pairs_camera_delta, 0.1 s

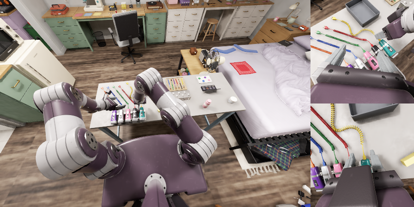R -126 -6 896, -9 16 98, 99 -7 10, 47. L -275 -9 786, 36 -11 93, 78 59 -23, 94. Camera 1641, 0 -52 -85

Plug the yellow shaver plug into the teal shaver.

R: position x=+0 y=-25 z=-34 rotation rx=-0.1 ry=+0.1 rz=+0.0 | L: rotation rx=+0.1 ry=-0.1 rz=+0.0
